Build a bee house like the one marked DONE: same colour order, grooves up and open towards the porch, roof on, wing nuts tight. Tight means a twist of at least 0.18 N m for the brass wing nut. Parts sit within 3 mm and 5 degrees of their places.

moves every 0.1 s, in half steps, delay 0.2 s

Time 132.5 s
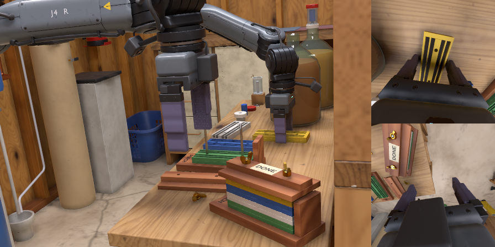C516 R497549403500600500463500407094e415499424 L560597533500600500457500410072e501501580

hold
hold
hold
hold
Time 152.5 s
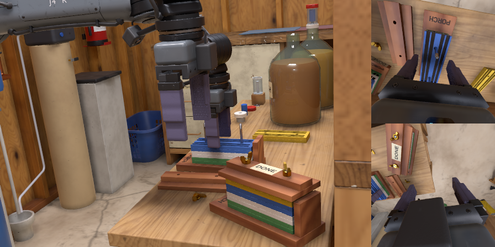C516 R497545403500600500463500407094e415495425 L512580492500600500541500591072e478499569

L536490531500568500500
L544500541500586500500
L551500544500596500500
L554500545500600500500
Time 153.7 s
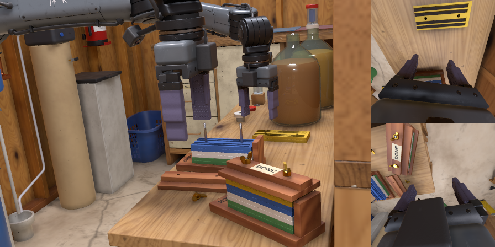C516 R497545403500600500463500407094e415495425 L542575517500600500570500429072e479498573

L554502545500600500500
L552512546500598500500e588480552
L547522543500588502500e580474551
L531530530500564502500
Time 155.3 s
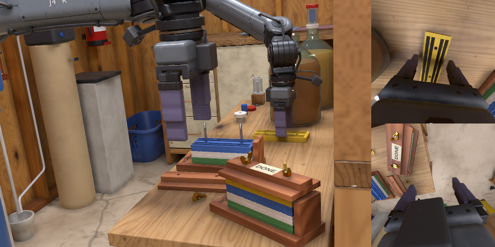C516 R497545403500600500463500407094e415495425 L560594533499600500457500410072e511492586

L500506500500500500460
L500504500500500500460
L500502500500500500460
L498502500500500500460
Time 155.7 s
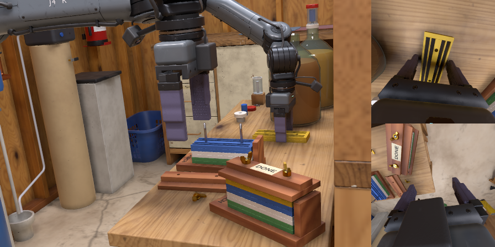C516 R497545403500600500463500407094e415495425 L560597533500600500457500410072e512493585

L500502500500500500460
L500502500500500500490
L500500500500500500490
L500500500500500500490
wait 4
L498486499e488502503
L495468495
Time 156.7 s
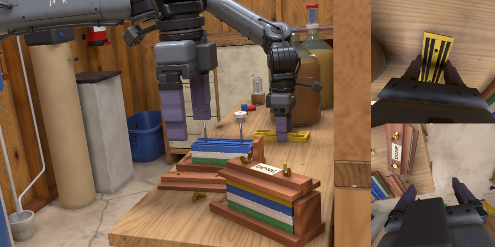C516 R497545403500600500463500407094e415495425 L560597533500600500457500410055e512493585

L478438483
L460414470500498500500
L438402453e445516484
L425404441500498502500e435528451
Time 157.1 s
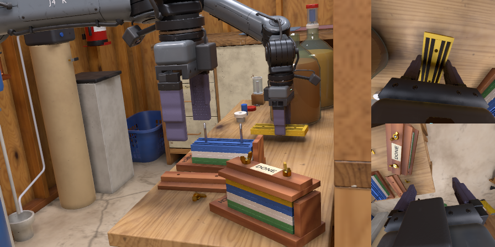C516 R497545403500600500463500407094e415495425 L559592532500600500457500410055e509493586

L437434451
L459466466e464520451
L469480474e427524424
L467482475500498500500e401520408
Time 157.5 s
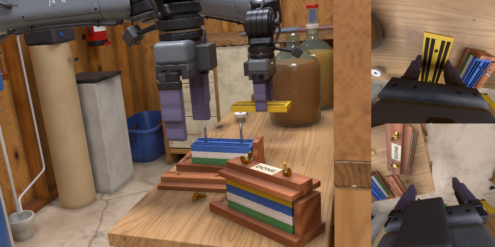C516 R497545403500600500463500407094e415495425 L544570521500600500458500409055e497496580

L459484475e415508427
L453486466502498500500e448496477
L440494452e475486526
L438498455e493488543
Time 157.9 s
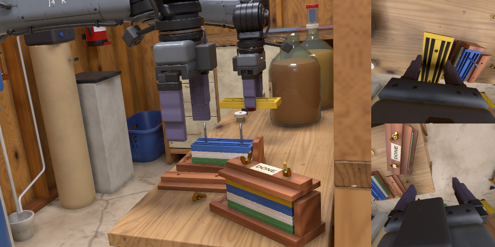C516 R496545402500600500463500407094e415495424 L536566515500600500459499409055e480500564

L456500469e505490532
L480500484498498500500e506496515
L492500494e501498504
L498500499e498498500
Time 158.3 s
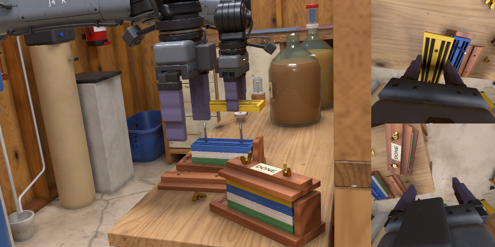C516 R497545403500600500463500407094e415495424 L525565507500600501459501409055e477498570

hold
hold
hold
hold
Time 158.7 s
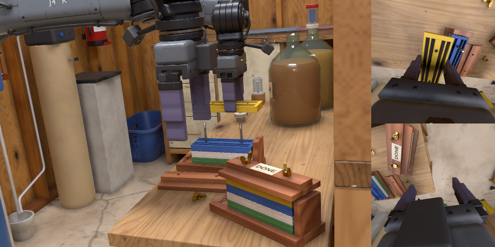C516 R497545403500600500463500407094e415495425 L524565506499600500460500408055e477498571

L495490487
L487480468
L474490442
L469508429
L478522441
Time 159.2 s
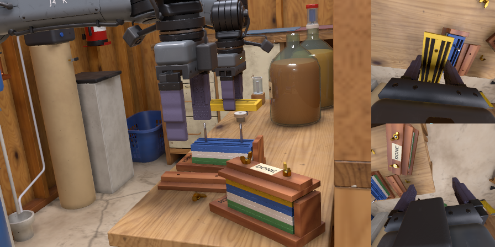C516 R497545403500600500463500407094e415495425 L522563503499600500460500408055e475498568

L483528461
L490520482
hold
hold
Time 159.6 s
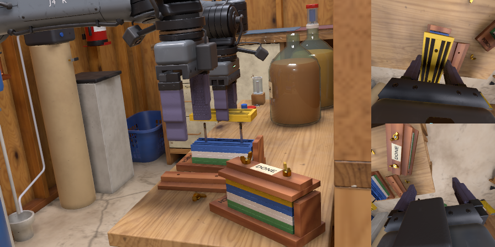C516 R497545403500600500463500407094e415495424 L517567490500600501460500408055e487501566

hold
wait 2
L500502500
L500508500
L500510500
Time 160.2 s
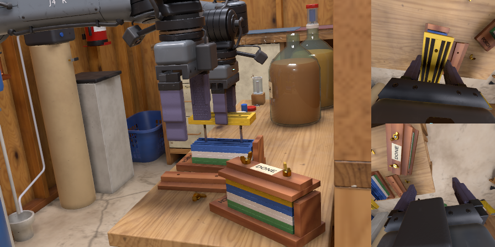C516 R497545403500600500463500407094e415495425 L517568489499600500460500408055e489501566

L500510500
L500508500
hold
hold
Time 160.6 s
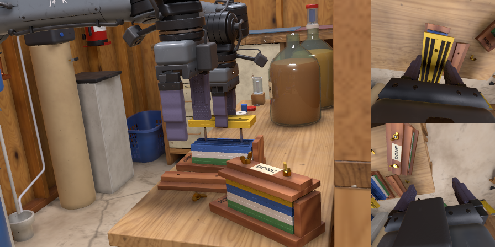C516 R497545403500600500463500407094e415495425 L517570489499600500460500408055e492501567

L500510500
L500522500
L500536500
L500542500
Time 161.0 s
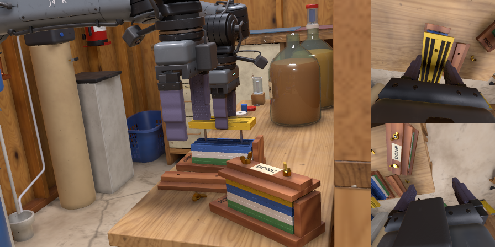C516 R497545403500600500463500407094e415495425 L517570489499600500460500408055e494501568

L500532502
L500518502
L500508500
L500506500500500500517
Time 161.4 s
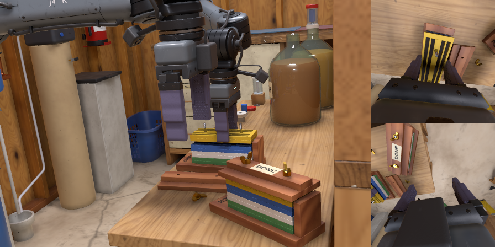C516 R497545403500600500463500407094e415495424 L517579489499600500460500408055e504500570

hold
L500502500
hold
hold
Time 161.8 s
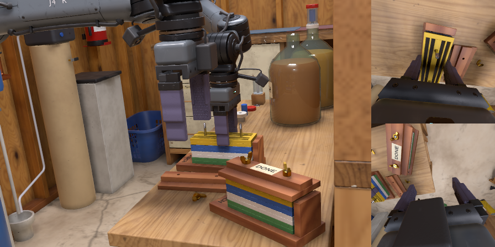C516 R497545403500600500463500407094e415495425 L517580489499600500460500408055e505499570

hold
hold
hold
L500484500
L500470498
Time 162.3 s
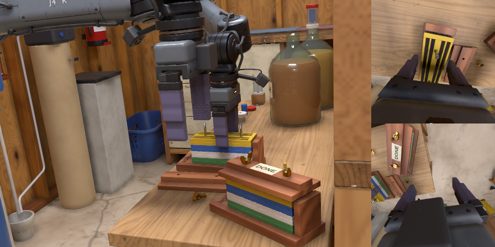C516 R497545403500600500463500407094e415495425 L517581489499600500460500408072e505499570

L494466493
L487468487500500500478
L470480470502498500500
L454494451502494500500
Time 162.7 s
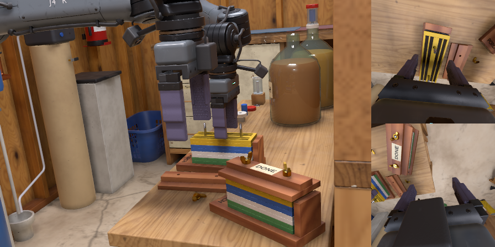C516 R497545403500600500463500407094e415495425 L516574488499600500460500408072e500500569

L440498434500492498500
L434502429498492499500
L445512441498494500500
L462524460500496500500
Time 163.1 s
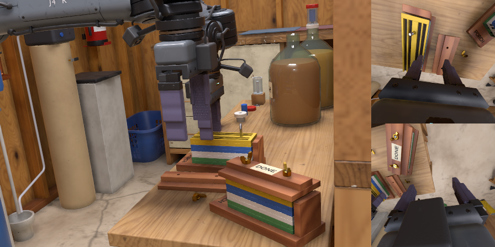C516 R497545403500600500463500407094e415495424 L507573479500600501464501407051e499502562

L481530482
L495530495
L500520500
L500506500
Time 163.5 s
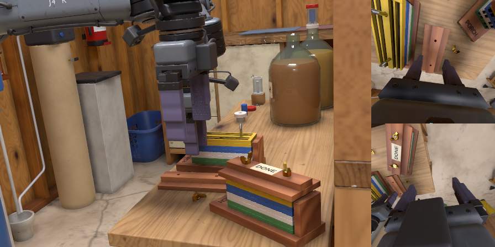C516 R497545403500600500463500407094e415495424 L498578469501600500467501406050e504502553

hold
hold
L500514500
L500532500
L500552500
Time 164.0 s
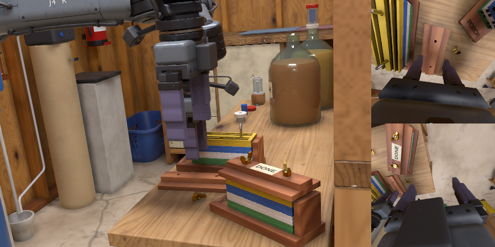C516 R497545403500600500463500407094e415495425 L498580469500600500467500406050e506502553

L500562500
L500548500
L500526500
L500512500
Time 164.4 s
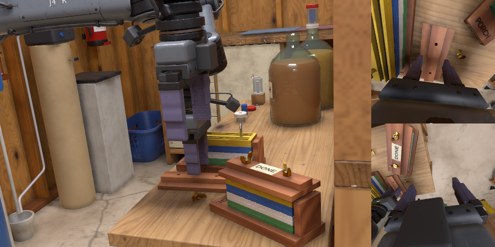C516 R497545403500600500463500407094e415495424 L498590469500600500467501406050e511501549

L500506500499500502460
L500504500500500502460
L500504500500500500460
hold
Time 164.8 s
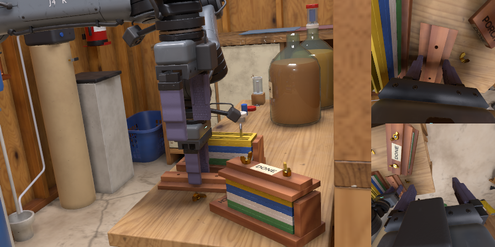C516 R497545403500600500463500407094e415495425 L498594469500600500467500406050e512501548

L500500502500500500460
L500500500500500500468
hold
hold
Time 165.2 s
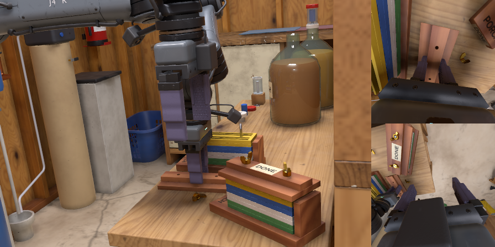C516 R497545403500600500463500407094e415495425 L498595469500600500467500406032e512501548

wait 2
L500482500
L500462500
L505434503e472504529
L514406507500502500500
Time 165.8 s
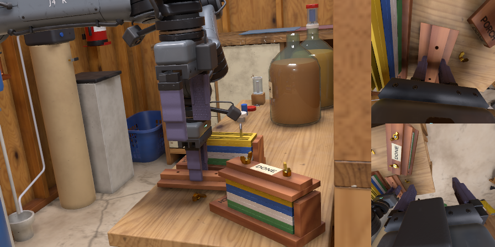C516 R497545403500600500463500407094e415495425 L498592469500600500467500406031e512501548

L534394513500508500500
L554400518502510500500
L545426518502508500500
L524454513502506500500
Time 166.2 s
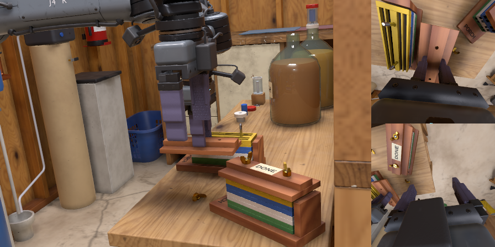C516 R497545403500600500463500407094e415495425 L503571471499600499463499407031e502502555

L512478506
hold
hold
hold
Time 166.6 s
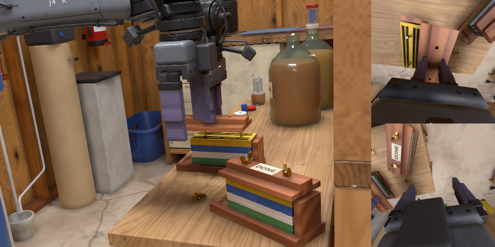C516 R497545403500600500463500407094e415495425 L508563473499600500460500408031e488502554

hold
L500498500
hold
hold
hold
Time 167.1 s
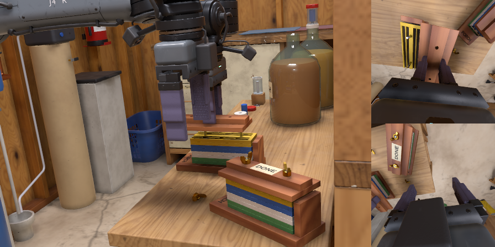C516 R497545403500600500463500407094e415495425 L508563473500600500460500408031e488502554

L505490513
L513482532
L523492556
L531508571
L527522562502498500500
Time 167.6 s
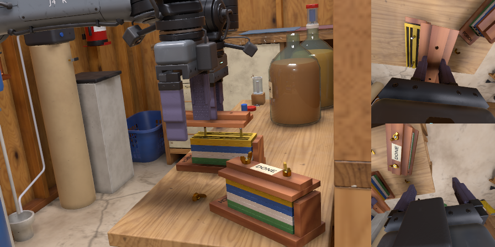C516 R497545403500600500463500407094e415495425 L510561477499600500460499408031e484502556

L518528541
L510518518
hold
L498500500
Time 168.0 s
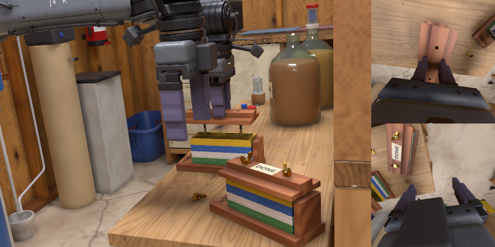C516 R497545403500600500463500407094e415495425 L515565489500600501461500408031e484501565

hold
hold
L500502500
L500504500
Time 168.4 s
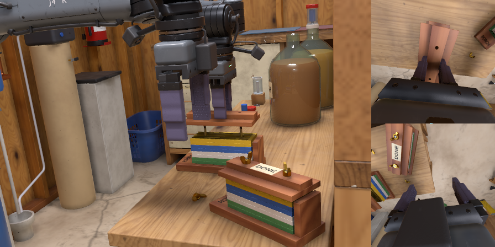C516 R497545403500600500463500407094e415495425 L515565490500600501461500408031e485501566

L500506500
L500508500
L500510500
L500508500
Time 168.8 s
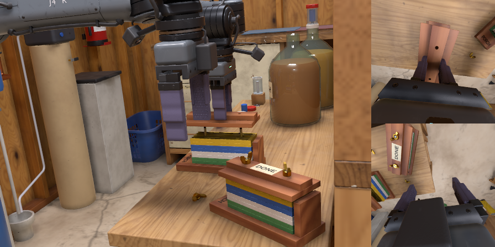C516 R497545403500600500463500407094e415495425 L515566490500600501461500408031e486501566

hold
hold
L500502500
L500514500
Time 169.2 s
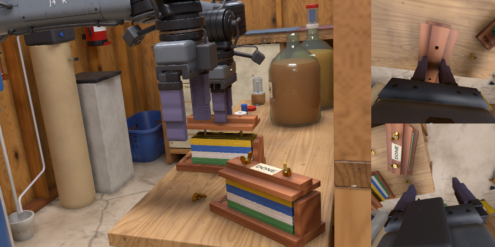C516 R497545403500600500463500407094e415495425 L515568490500600501461500408031e489501567

L500526500
L500526500
L500520500
L500512500
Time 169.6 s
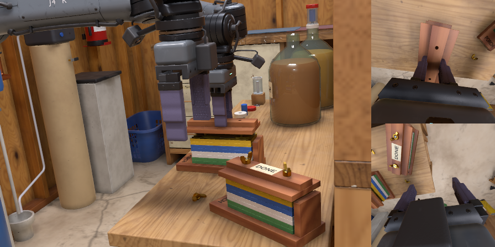C516 R497545403500600500463500407094e415495425 L515571490500600501461501408031e494500569

L500508500498500500519
hold
L500502500
hold
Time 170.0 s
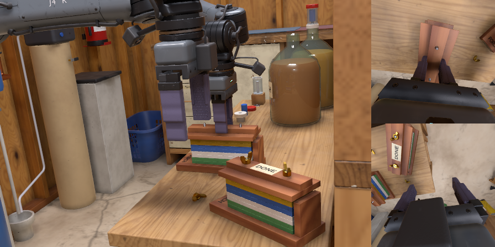C516 R497545403500600500463500407094e415495425 L515574490499600500461500408031e499500570

hold
hold
hold
hold
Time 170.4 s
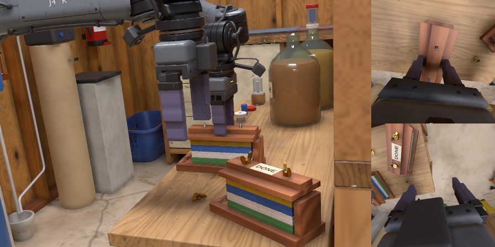C516 R497545403500600500463500407094e415495425 L515574490499600500461500408050e499500570

R487502499 L500484500
R470502497 L500468498500498500500
R443504495 L493460489500482500500
R424508491 L489458478502462500496
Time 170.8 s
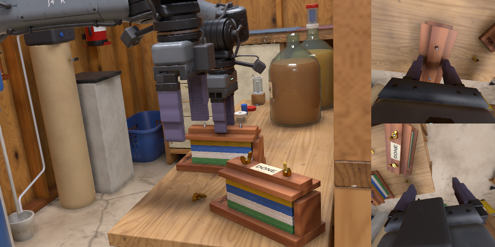C516 R495546403500600500463500407094e414495425 L516572490500600500461500408050e497500570

R413510489 L483472463502436500500
R418508490 L478490450500416500500
R439506494 L479498445500408500500
R462504494 L477498444500404500500
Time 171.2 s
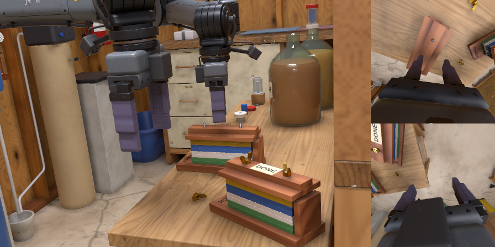C516 R478547401500600500463500407094e406491440 L512565483499600500497500400048e486501564

R483502496 L476500442500402500500
R495502497 L476500442500402498500
L476500442500404498500
L474500442500404500500
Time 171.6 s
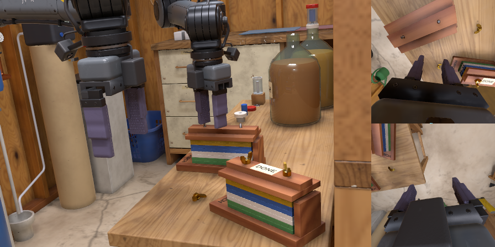C516 R471548400500600500463500407094e406489452 L507565471499600500566501425046e490502559

L474500442500402500500
L475498444500404500500
L477500446498408500500
L479502452498416500500
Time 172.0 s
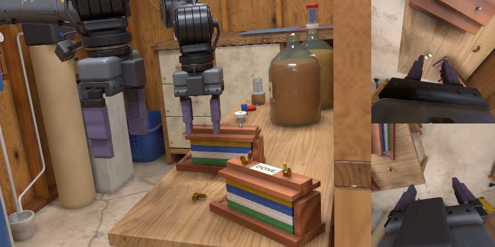C516 R471548400500600500463500407094e406489452 L502565458500600500599500490046e494503549

L484512465500438500500
L491518478500462498500
R500500502 L498512490500482498500
L500504498
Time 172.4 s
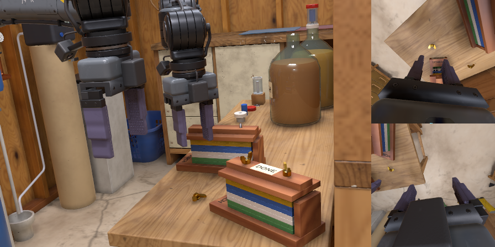C516 R471548400500600500463500407094e406489452 L497567449500600500590500544046e494503539

hold
hold
R500504500e499504496 L500504500
R500516500e499518494 L500518500e496518499
R500534500e500534498 L498534500e496534499
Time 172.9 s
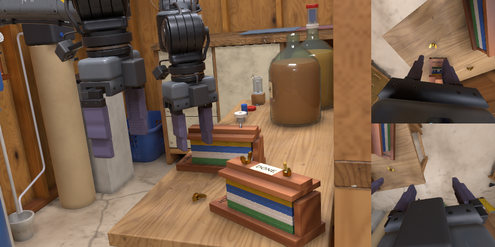C516 R471548400500600500463500407094e406489452 L497568448501600500588500548046e494502538

R500546500e503542505 L498546500e498542499
R500550500e508544508 L500550500e500542500
R500546500e508542506 L500546500e500540500
R500536500e498538499 L500536500e500540502
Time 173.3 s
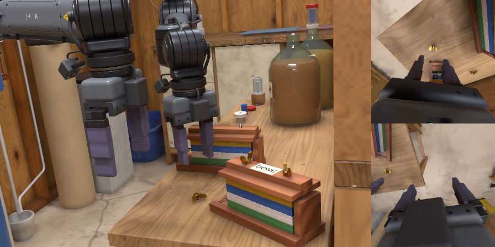C516 R471555400500600500463500407094e406495452 L497575448500600500588500548046e494509537

R500522500e486530485 L500522500e500534502
Re489512488 Le500516502
hold
R500500500
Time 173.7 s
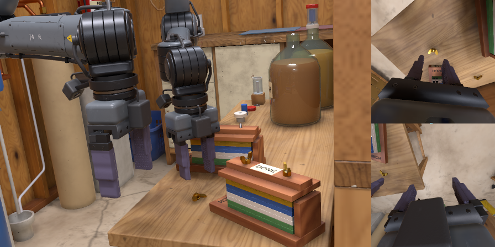C516 R471563400500600500463500407094e406504452 L497583448500600500588500548046e494517538

hold
hold
L500514500500490502500
L500534500500482502500
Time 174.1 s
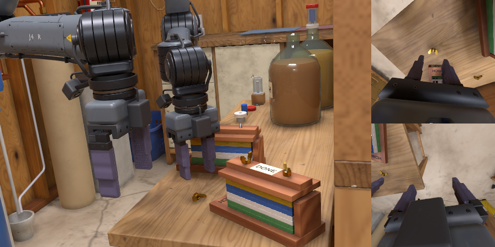C516 R471563400500600500463500407094e406504452 L497583448501600500588500548046e494517538

L500554500500486500500
L500564500
L500548500500498500500
L500526500
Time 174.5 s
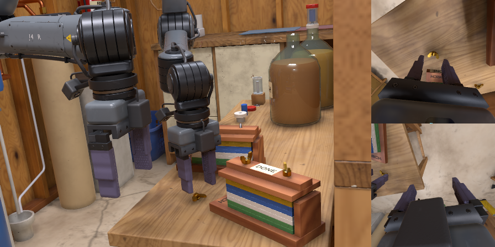C516 R471563400500600500463500407094e406504452 L497592448500600500583500556046e492517536

L500512500
L500506500
L500504500
L500506500
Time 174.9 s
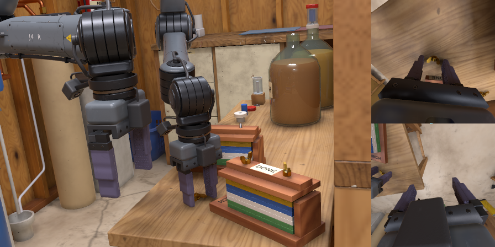C516 R471563400500600500463500407094e406504452 L497597448500600500583500556046e490517534

hold
hold
L500500500
L500496500500500500460
L500496500500500500460
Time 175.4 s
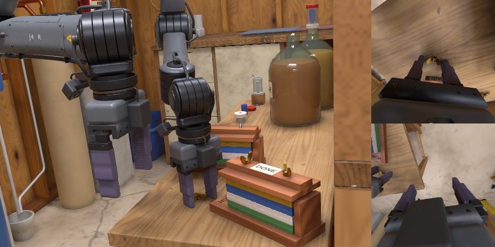C516 R471563400500600500463500407094e406504452 L497598448500600500583500556046e490516534

L502500500500500500460
hold
L500500500
L500500500500500500461
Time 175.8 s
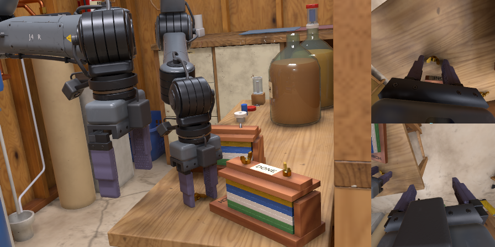C516 R471563400500600500463500407094e406504452 L497598448500600500583500556046e490517534

hold
L500500500
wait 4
L500482502
L501462506500502500500
L510432516500504500500
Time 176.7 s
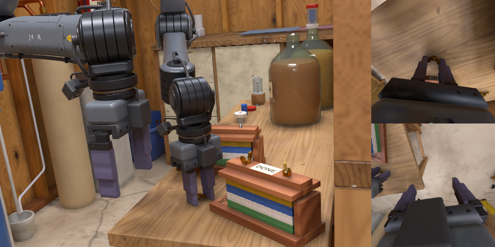C516 R471563400500600500463500407094e406504452 L497598448500600500583500556030e490517534

L519408528500508500500
L526402543502512500500
L531410554502514500500
L534438558498516499500
